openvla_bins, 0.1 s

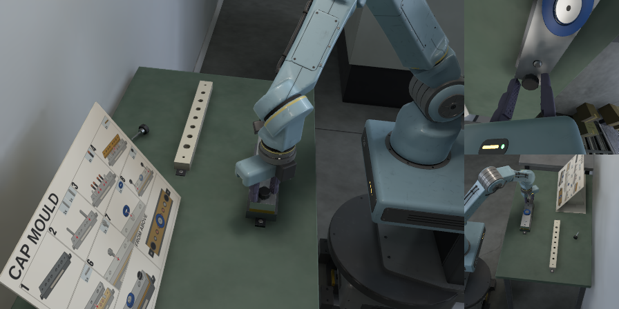R 78 66 922, -5 75 66, 86 -30 41, 36. Camera 724, 5 -75 -66

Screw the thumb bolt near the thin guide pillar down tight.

126 126 129 130 99 103 128
